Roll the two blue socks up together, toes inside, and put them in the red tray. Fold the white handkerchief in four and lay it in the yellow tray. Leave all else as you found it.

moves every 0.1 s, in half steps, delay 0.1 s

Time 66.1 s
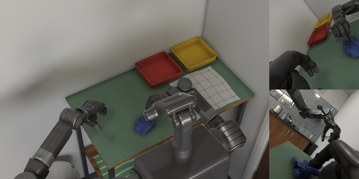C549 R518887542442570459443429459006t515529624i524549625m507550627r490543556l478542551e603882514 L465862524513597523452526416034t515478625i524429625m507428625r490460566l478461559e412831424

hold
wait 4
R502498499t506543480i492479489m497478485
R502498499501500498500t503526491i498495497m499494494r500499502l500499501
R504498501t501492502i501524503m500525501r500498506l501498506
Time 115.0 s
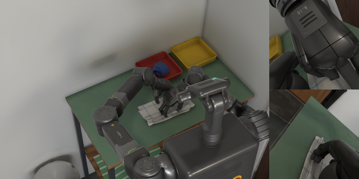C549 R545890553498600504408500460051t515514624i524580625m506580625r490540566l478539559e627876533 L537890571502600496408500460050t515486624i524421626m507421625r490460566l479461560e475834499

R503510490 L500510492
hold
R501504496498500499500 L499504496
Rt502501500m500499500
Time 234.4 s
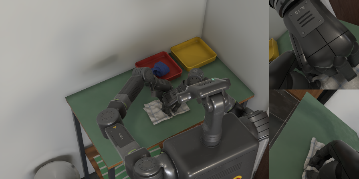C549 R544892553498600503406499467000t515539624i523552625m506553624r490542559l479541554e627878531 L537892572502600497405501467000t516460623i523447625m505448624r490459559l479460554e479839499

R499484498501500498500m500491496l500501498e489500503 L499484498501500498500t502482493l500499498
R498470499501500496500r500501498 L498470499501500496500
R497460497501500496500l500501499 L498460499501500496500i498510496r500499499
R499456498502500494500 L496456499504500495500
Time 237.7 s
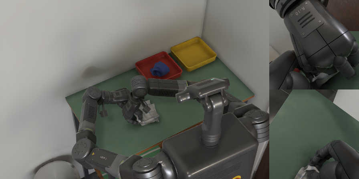C549 R505889541541589518415545471000t515540623i523552625m506553625r490543556l478542551e581848547 L498889559544589512416546471000t516459623i524446625m506448624r490457556l478459551e457854473

L495500496
L500498500
hold
hold
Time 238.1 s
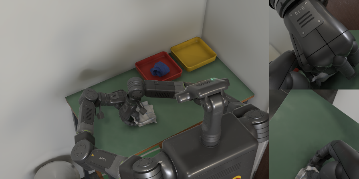C549 R503890540541589518415545471000t515540623i523552625m506553625r490543556l478542551e579848546 L496890558545588512416547472000t516459623i524446625m506448624r490457556l478459551e457854473

R501498498
hold
L504496499
L506496500
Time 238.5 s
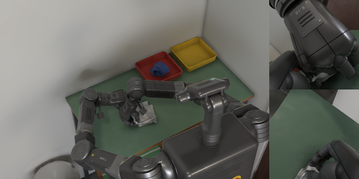C549 R503890540541589518415545471000t515540623i523552625m506553625r490543556l478542551e578848546 L496890558545588512416547472000t516459623i524446625m506448624r490457556l478459551e457854473

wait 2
L502498501
hold
Rt502515494i499493497m499494496 Lt501486494i498508497m500505497
Rt501501498i500505500m500505499r500498504l501499503 L502496499499500502500t499501499i499496500m500494500r499500503l500500502
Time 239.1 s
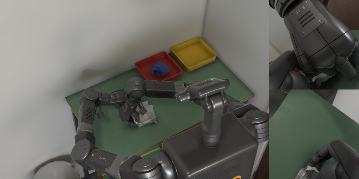C549 R503890540541589518415545471000t515540623i523552625m506553625r490543556l478542551e578848546 L496890559545589512416546472000t516459623i524446625m506448624r490457556l478459551e457854473

R502496499499500502500t500485501i500517501m500517501r500496505l501497505 Lt499518501i500483501m500481501r500502508l501503505
R502494499499500504500t500479502i500519501m500520501r500499505l500498504 L502496499499500504500t499524501i500479500m500478501r500501506l500502505e495490503
R502494501499500504500t499481502i500517501m500516501r500500503 L502496499t499521501i500482500m500482501
R502494501499500504500i500508500r500500502l500500502 L501494498499500504500t499512500i500492499m500492500r500500502l500500502
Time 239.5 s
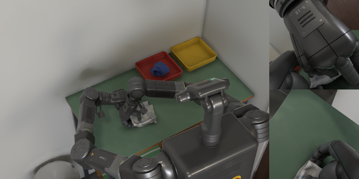C549 R503890539540590517415543471030t515525624i524569625m506570625r490540562l478539556e579848546 L497889559543589512415545471031t516475624i524429625m506428625r490459563l478461556e456853473

R502496499499500504500t500497500i500505500m500502500r500500502 L501498498499500504500t499509501i500497500r500500502
R502496499499500504500i500504500r500500502 L501498498498500506500t499508501l501500502
R502496501499500504500r500500502l501500502 L501496498t499508501r500500502
R502494501499500504500i500501500r500500502 L501496498499500504500r500501501l501500502
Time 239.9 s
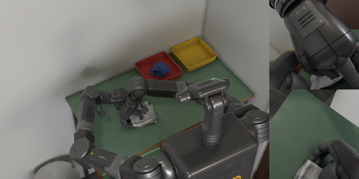C549 R503889540537592516413540470041t515519625i524576625m506574625r490540564l478539558e580849546 L496889558540591511414542471044t515482624i524423625m506424625r490459565l479461558e455851473

R501494498498500506500i500499500 L502496499496500505500t500506500r500501501l500500501
R501492498497500510500r500500501l500500501 L502494499495500509500
R501492498497500512500 L501492498497500512500t500503500
R501490498496500513500 L501488498496500513500t500499500
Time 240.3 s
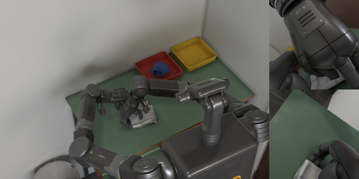C549 R502888539532593515412535470040t515519625i523575625m506574625r490540566l479539559e582850547 L496888558536593509412537470049t515487624i524423625m506424625r490460566l479461559e455850474

R501488498494500515500 L499488498496500515500t500496500
R504486499494500515500 L494486498496500515500t500495500
R509482498495500517500 L486478498495500517500
R513474497495500519500 L478474496493500519500
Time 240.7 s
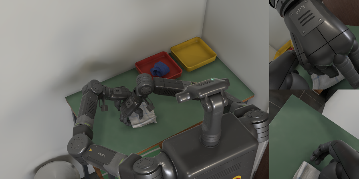C549 R502886539522597511408524468040t515519625i523575625m506574625r490540566l479539559e586852548 L494886558525597506409526469045t515484624i524423625m506424625r490460566l478461559e453846474

R517470498492500521500 L469466491493498519500
R516468500493500519500 L460464487495494517500
R512472503494502515500 L449464475496486513500e467466468
R504478509495502511500 L435462459500474506500
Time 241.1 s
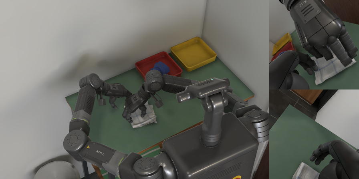C549 R504880539508599506406509468040t515519625i523575625m506574625r490540566l479539559e594855549 L486880556512599502407512465044t515483624i524423625m506424625r490460566l478461559e450840474

R496486515496504507500 L422460445504464501500
R490490520496504505500 L416464435505458497500
R490492522497504503500 L413462430507454496500
R489492524497504503500 L413462430508454494500e465476380
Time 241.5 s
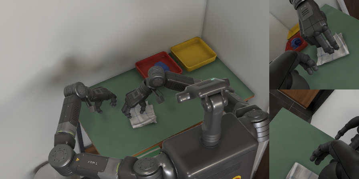C549 R502878543503600503405503470040t515519625i523575625m506574625r490540566l479539559e596855549 L468872544510599508420513441044t515483624i524423625m506424625r490460566l478461559e439835456

R490492522497504503500 L417462431506456493500
R492494521497504503500 L424464437505458495500
R493496519497504503500 L436472447505466497500
R496496513 L454478462505476497500
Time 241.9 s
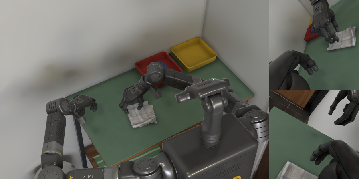C549 R500876547501600500404501473040t515519625i523575625m506574625r490540566l479539559e595854549 L450864530510598516444519419044t515483624i524423625m506424625r490460566l478461559e434830431

R498496506 L477488479502486499500
R501496502500502500500 L492492492500494500500
hold
hold
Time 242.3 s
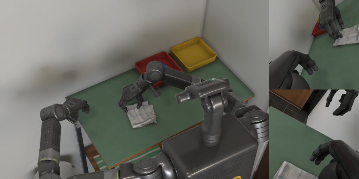C549 R499876549500600500403500474040t515519625i523575625m506574625r490540566l479539559e594854550 L445862526510598518452521415044t515483624i524423625m506424625r490460566l478461559e434828422

hold
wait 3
R504498501
hold
hold
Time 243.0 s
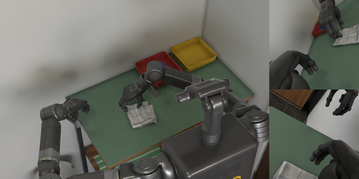C549 R499876549500600500403500474040t515519625i523575625m506574625r490540566l479539559e594854550 L445862526510598518452521415044t515483624i524423625m506424625r490460566l478461559e434828422

R502498499
hold
Re491516487
Re479536471
Re471546463
R502498499e468544458
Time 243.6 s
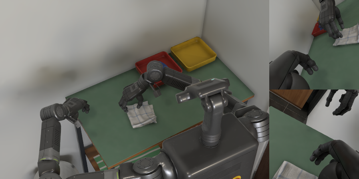C549 R499876549500600500403500474040t515519625i523575625m506574625r490540566l479539559e592857547 L445862526510598518452521415044t515483624i524423625m506424625r490460566l478461559e434827422

Re464538457
Re464534457
hold
Re489506489
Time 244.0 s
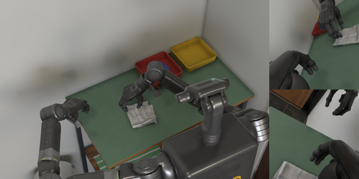C549 R499876549500600500403500474040t515519625i523575625m506574625r490540566l479539559e586866538 L445862526510598518452521415044t515483624i524423625m506424625r490460566l478461559e434828422

hold
hold
hold
R500510500500496500500t500505500i500495500m500495500e509496507
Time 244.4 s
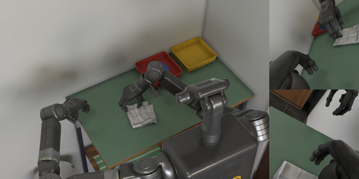C549 R499876549500600500403500474040t515519625i523575625m506574625r490540566l479539559e584867536 L445862526510598518452521415044t515483624i524423625m506424625r490460566l478461559e434828422

R499526502499494502500e517494513
R498546501499492502500t500502500i500499500m500499500e524494517
R498558501499490502500t501508498i500497499m500496499r500500499l500500499e520500510
R498552501500492500500t500501500i500499500m500499500r499500500l501500500
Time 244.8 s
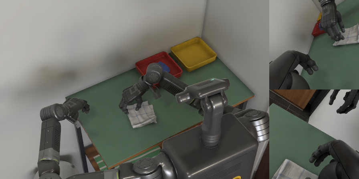C549 R498882549500600500404500470032t515523625i523571625m506570625r490540566l479539559e588866539 L445862526510598518452521415044t515483624i524423625m506424625r490460566l478461559e434828422

R500540500500494500500t500505499i500497500m500497499r500500499
R501526498t499497500i500500501m500501500r500500501l500500501
R502514499t500498500
R502504501
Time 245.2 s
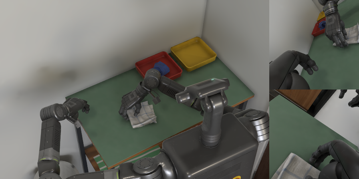C549 R498891549500600499406500466027t515527624i523569625m506568625r490540566l479539559e589868538 L445862526510598518452521415044t515483624i524423625m506424625r490460566l478461559e434828422

Rt500497501
hold
hold
R505504497t499502501i500493500m500496501
R505502497m500496500
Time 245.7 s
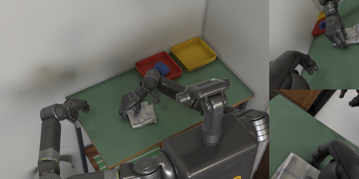C549 R498891549500600500406500466029t516526624i524569626m506569625r490540566l478539560e589868538 L445862526510598518452521415044t515483624i524423625m506424625r490460566l478461559e434828422

Rt500504500i500493499m500495500
Rt500505500m500495500
Rt500505500
Rt501506498i500497499m500498499r500500499
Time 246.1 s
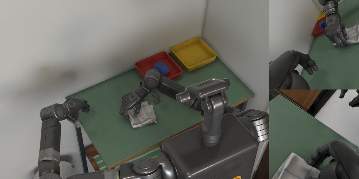C549 R498891549500600500406500466018t515529625i524561625m506563625r490540566l478539560e589868538 L445862526510598518452521415044t515483624i524423625m506424625r490460566l478461559e434828422

Rt502520493i499490497m500491496r500500497l501500498
Rt503529488i498485495m499487494l501500497
R502500501t502521492i498489497m499490496r500500497
Rt501512496i498492498m500495498r500500497l501500497
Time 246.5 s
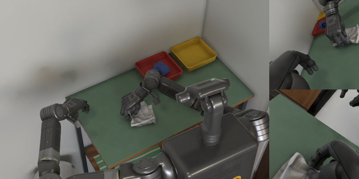C549 R498892549500600500406500466000t516542621i523555624m506556623r490540564l479539558e589868538 L445863526510598518452521415044t515483624i524423625m506424625r490460566l478461559e434828422

Rt501508497i499494498m500496499r500500497
Rt501505499i499495499m500497500r500500497l501500498
Rt500501500i500496499m500498500r500500497l500500498
Rt500499501i500497500m500499501l500500498
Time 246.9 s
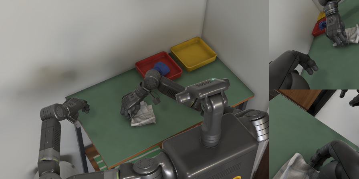C549 R498892549500600500406500466000t516542622i523556625m506556624r490540561l479539555e589868538 L445862526510598518452521415044t515483624i524423625m506424625r490460566l478461559e434828422

Rt500499501r500501498l500501498
Rt500498501i500498500m500500501l500501499
Rt500500501m500499499r499501501l500501501
R502500499t500506498i499495498m500496498
R503500497t501513495i498491497m499492496r500501500l500501500
Rt501515494i498490496m499492496r500501498l500501499
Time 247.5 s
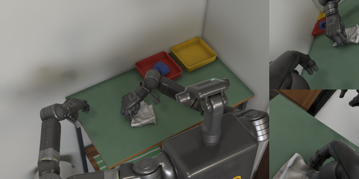C549 R498892549500600499406500466000t516540623i524554625m506556625r490541559l479540554e589868538 L445862526510598518452521415044t515483624i524423625m506424625r490460566l478461559e434828422

Rl500501498
Rr500501498
Rl500500498
R504494499r500501499
R506486500
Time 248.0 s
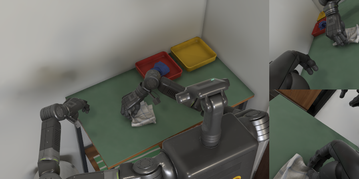C549 R498892549500600500406500466000t516541623i524553625m506555624r490543557l478542551e589868538 L445862526510598518452521415044t515483624i524423625m506424625r490460566l478461559e434828422

R506472502501500502500
R508460502m500493497
R511452505499502502500
R514450508m500493497
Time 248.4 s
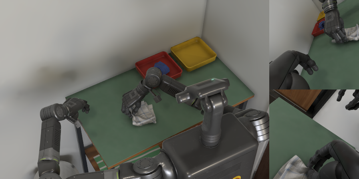C549 R499887549499600500406499466000t515541623i524553625m506554624r490543556l478541551e590867539 L445862526510598518452521415044t515483624i524423625m506424625r490460566l478461559e434828422

R520446510499504502500t502515494e509478521
R524442511499506502500m499493496e521470531
R526442511499508502500e521468531
R527442514499508502500e521468529
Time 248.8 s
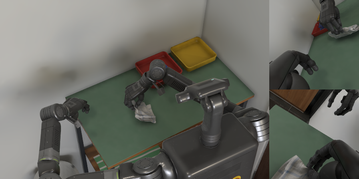C549 R502876551498600500405498469000t516541623i524553625m506554624r490543556l478541551e592862544 L445862526510598518452521415044t515483624i524423625m506424625r490460566l478461559e434828422

R527444514498508501500e518470524
R524450511498508499500
R519462507500506500500
R513476506
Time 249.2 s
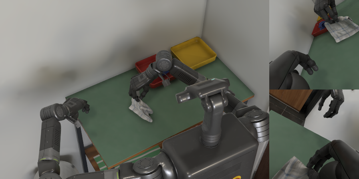C549 R507864554497600499403497475000t515541623i524553625m505554624r490543556l478541551e596856549 L445862526510598518452521415044t515483624i524423625m506424625r490460566l478461559e434827422

R508486502
hold
hold
hold
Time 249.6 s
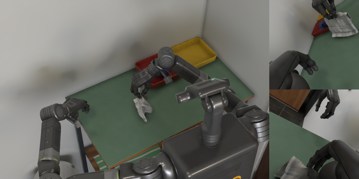C549 R509861555497600499403497476000t515541623i524553625m505554624r490543556l478541551e597854550 L445862526510598518452521415044t515483624i524423625m506424625r490460566l478461559e434828422

hold
hold
hold
hold
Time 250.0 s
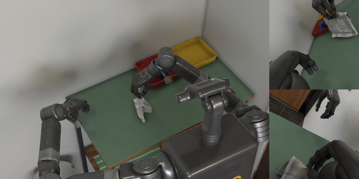C549 R509861555497600499403497476000t515541623i524553625m505554624r490543556l478541551e597854550 L445862526510598518452521415044t515483624i524423625m506424625r490460566l478461559e434827422

hold
hold
hold
hold
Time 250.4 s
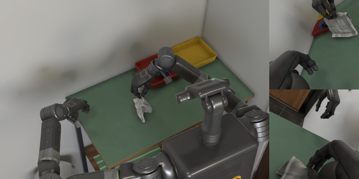C549 R509861555497600499403497476000t515541623i524553625m505554624r490543556l478541551e597854550 L445862526510598518452521415044t515483624i524423625m506424625r490460566l478461559e434827422

hold
hold
hold
hold
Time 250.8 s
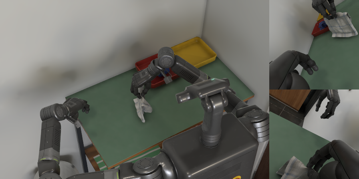C549 R509861555497600499403497476000t515541623i524553625m505554624r490543556l478541551e597854550 L445862526510598518452521415044t515483624i524423625m506424625r490460566l478461559e434827422

hold
hold
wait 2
Re483518485
R502498501e463536469
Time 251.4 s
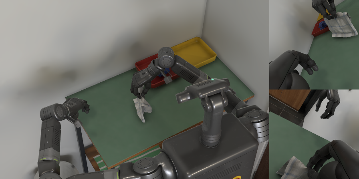C549 R509861555497600499403497476000t515541623i524553625m505554624r490543556l478541551e597854550 L445862526510598518452521415044t515483624i524423625m506424625r490460566l478461559e434827422

Re453542460
Re450536455
Re449530453
Re449526453
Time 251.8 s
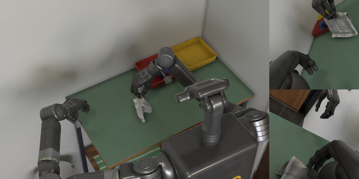C549 R509861555497600499403496476000t515541623i524553625m505554624r490543556l478541551e588862542 L445862526510598518452521415044t515483624i524423625m506424625r490460566l478461559e434828422

Re457518461
hold
hold
hold
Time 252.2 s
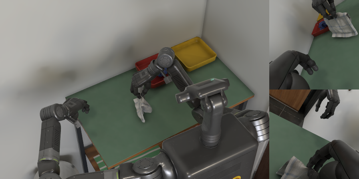C549 R509861555497600499403497476000t515541623i524553625m505554624r490543556l478541551e580866534 L445862526510598518452521415044t515483624i524423625m506424625r490460566l478461559e434828422

hold
hold
hold
R511498505500506500500
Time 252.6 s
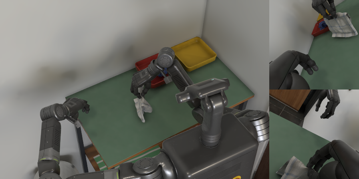C549 R509861555497600499403497476000t515541623i524553625m505554624r490543556l478541551e580866534 L445862526510598518452521415044t515483624i524423625m506424625r490460566l478461559e434828422

R523498515500512500500e524504511
R538496529500522500500e549502526
R550494539499528502500e568498533
R558496545499534502500e578496534
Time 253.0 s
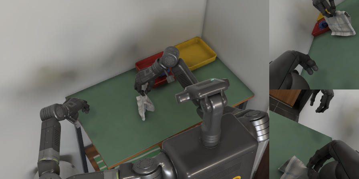C549 R514861560497600500401497488000t515541623i524553625m505554624r490543556l478541551e585866537 L445862526510598518452521415044t515483624i524423625m506424625r490460566l478461559e434828422

R562496546500536500500e582492533
R563496549500538500500e577492528
R563494551500538500500
R563496551500538500500t502515494
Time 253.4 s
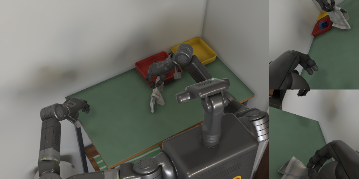C549 R527860570496600501401496515000t515541623i524553625m505554624r490543556l478541551e602865544 L445862526510598518452521415044t515483624i524423625m506424625r490460566l478461559e434828422

R563496549500538500500
R563496549500538500500
R565496551500538500500
R565496551501538498500
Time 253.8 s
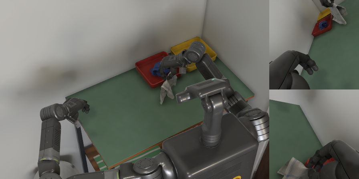C549 R540860581496600501410496543000t515541623i524553625m505554624r490543556l478541551e612866545 L445862526510598518452521415044t515483624i524423625m506424625r490460566l478461559e434828422

R563496549501536498500
R565496551500534500500
R566498554500532500500
R570500555502526501500
